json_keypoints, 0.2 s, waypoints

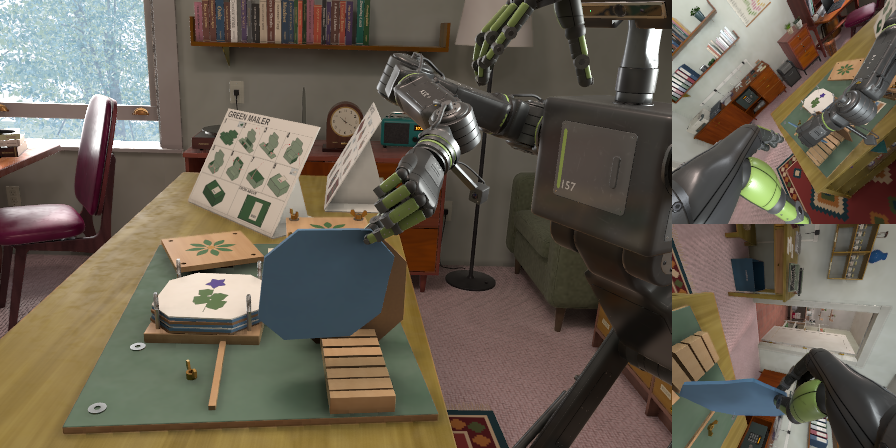R 600 80 241, 77 -22 -60, 30 95 3, 0, tips 15 39 124, 18 52 125, 6 44 67, -10 40 60, -21 39 54. L 460 204 460, 0 0 -100, -83 56 0, 96, tips 15 12 123, 21 -106 124, 4 -106 125, -13 -107 122, -28 -104 102. Base. Camera 998 764 508, -43 -85 -31, -90 44 2
{"right": {"points": [507.3, 106.8, 313.2, 596.7, 70.9, 240.9, 602.7, 90.0, 241.6], "thumb": [14.5, 39.1, 123.7], "index": [17.5, 52.5, 125.2], "middle": [6.4, 43.6, 67.0], "ring": [-9.5, 39.9, 59.6], "little": [-20.9, 39.4, 53.9]}, "left": {"points": [460.2, 203.2, 579.7, 412.2, 236.2, 459.8, 508.0, 170.8, 459.6], "thumb": [15.0, 12.0, 123.1], "index": [21.1, -105.6, 124.2], "middle": [4.0, -106.2, 125.3], "ring": [-12.5, -106.9, 121.5], "little": [-28.1, -104.4, 102.2]}, "base": [0.0, 0.0, 0.000]}

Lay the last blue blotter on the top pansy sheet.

{"right": {"points": [545.2, 89.6, 312.7, 642.5, 50.9, 253.3, 648.2, 70.0, 253.6], "thumb": [17.9, 61.0, 114.2], "index": [20.4, 30.8, 114.3], "middle": [6.4, 43.6, 65.4], "ring": [-9.6, 40.5, 57.9], "little": [-20.9, 40.3, 52.3]}, "left": {"points": [461.1, 203.1, 579.4, 413.0, 236.2, 459.6, 508.8, 170.8, 459.2]}}
